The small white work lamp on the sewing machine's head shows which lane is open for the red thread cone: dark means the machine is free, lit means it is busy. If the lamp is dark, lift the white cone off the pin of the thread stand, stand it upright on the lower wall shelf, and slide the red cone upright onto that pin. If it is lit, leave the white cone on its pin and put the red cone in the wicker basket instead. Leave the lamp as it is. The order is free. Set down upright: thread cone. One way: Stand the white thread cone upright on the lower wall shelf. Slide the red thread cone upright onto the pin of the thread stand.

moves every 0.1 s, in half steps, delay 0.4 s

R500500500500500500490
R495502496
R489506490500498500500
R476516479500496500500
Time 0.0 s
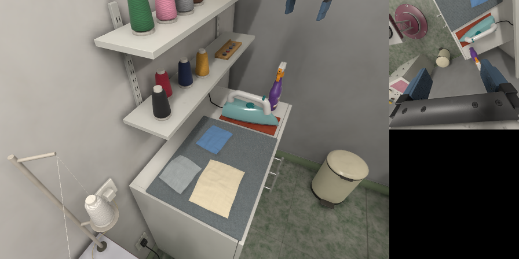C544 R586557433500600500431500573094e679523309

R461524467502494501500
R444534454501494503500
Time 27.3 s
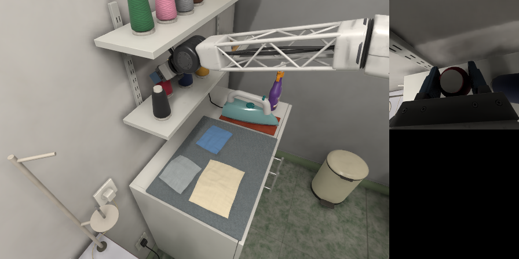C544 R462602426431558543553500585051e628544323

R589488436
R585490431498498499500
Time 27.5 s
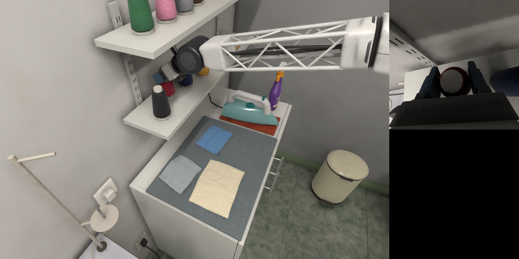C544 R465602424431559543553500585051e630543321

R575492421499496497500
R564496411501494498500
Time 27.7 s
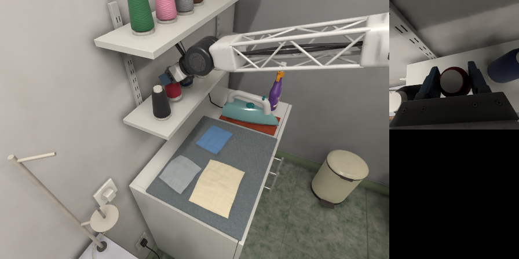C544 R475600418431558543553500585051e642536314

R542500400500492500500
R520504392498490499500
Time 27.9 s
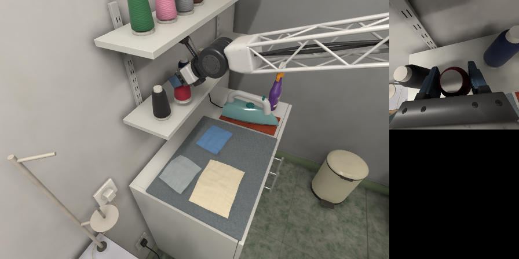C544 R485599411431558543553500585051e651531308

R491512390498488499500
R469516393500486500500
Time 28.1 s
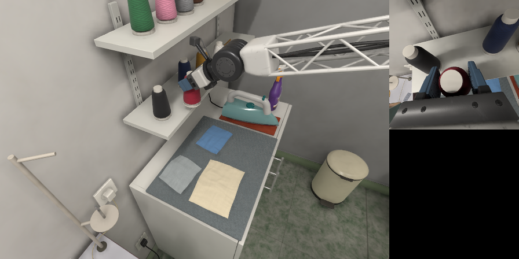C544 R492599402431559542551500586051e659528302

R451520399500486500500
R441520404500486500500
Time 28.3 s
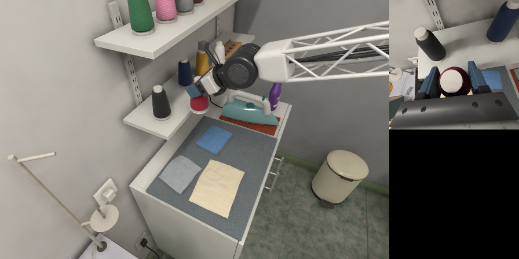C544 R496599391429558540549500587051e664526297

R433522410500486500500
R428522412500486500500
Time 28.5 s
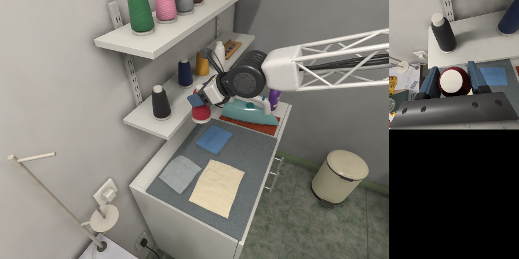C544 R495600380428559536545500589051e665526294

R427522414500486500500
R427522414500488500500
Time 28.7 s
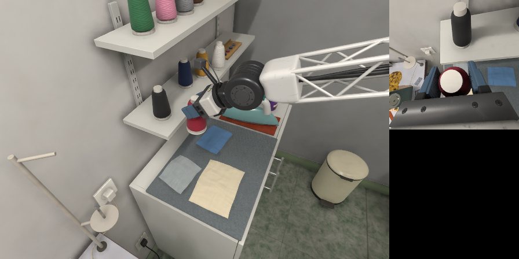C544 R490602369426559533540500591051e663526293

R427522414500488500500
R427522414500488500500
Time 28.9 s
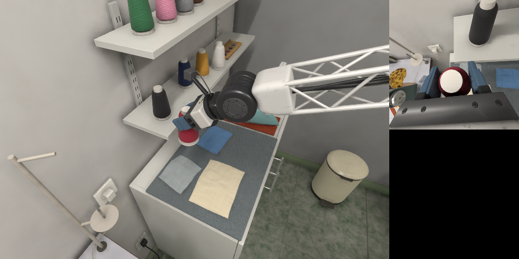C544 R482604360424559529536500593051e658527292

R426520418500488500500
R422522423499488502500
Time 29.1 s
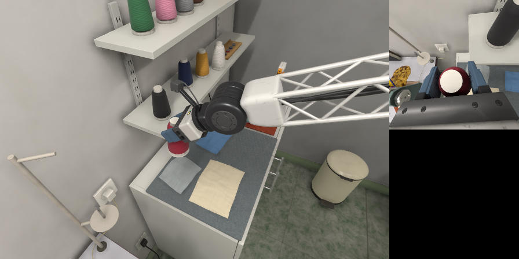C544 R475607351423559526531500595051e653529291

R417522430499488502500
R411524440500490500500
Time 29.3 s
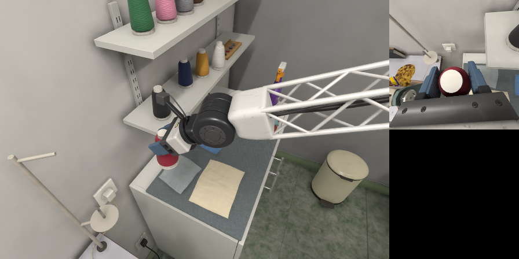C544 R469609344423559523528500596051e650530291

R410520455500494500500
R412518468500496500500
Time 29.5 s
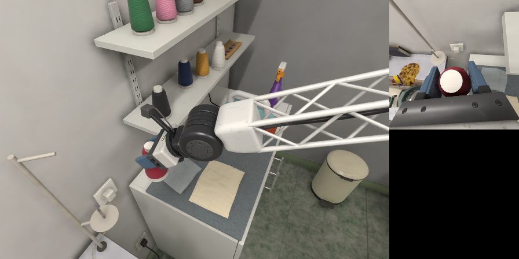C544 R459611333422559519523499597051e641533289

R411516481500496500500
R412516491
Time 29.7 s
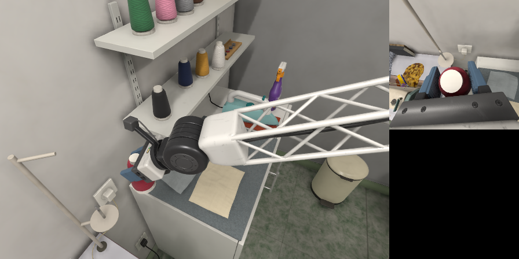C544 R450614326421559516519500598051e633536289

R417512500499498502500
R428510504
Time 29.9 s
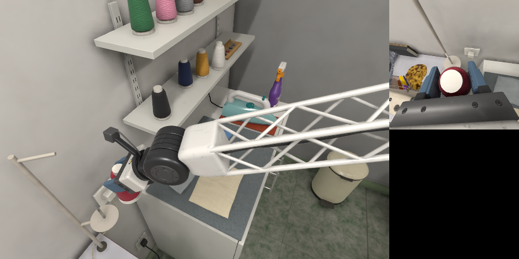C544 R440616321420559514517500598051e625540289

R449508505
R469504504
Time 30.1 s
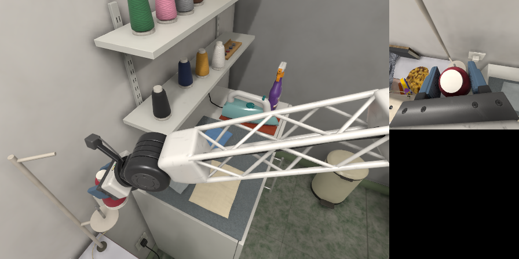C544 R431618320421559513516500599051e617545289

R486500503
hold
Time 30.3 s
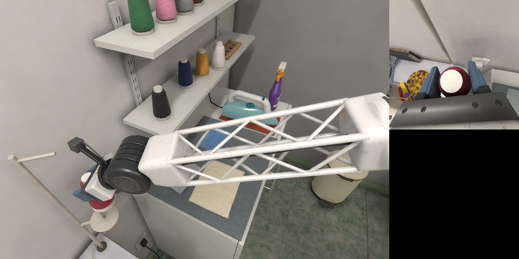C544 R422619320420559513516500599051e610549290

R500500500
hold
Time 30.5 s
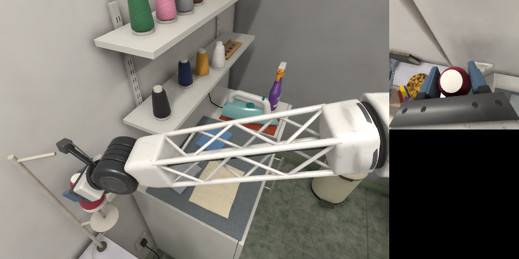C544 R418620320420559513516500599051e608551290

R500502500
R500508500
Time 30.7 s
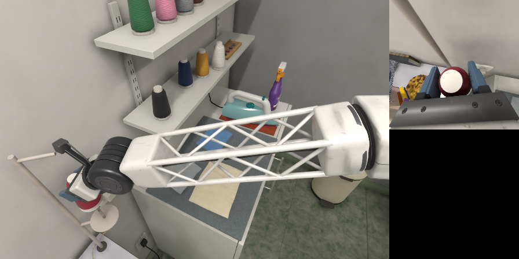C544 R416620320420559513516500599051e606552291

R502520501
R502536501
R502550501
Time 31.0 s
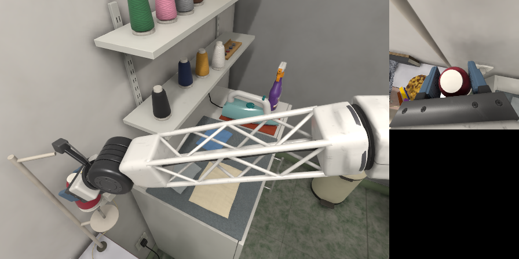C544 R416620320420559513516500599051e606552291

R500558500
R500558500
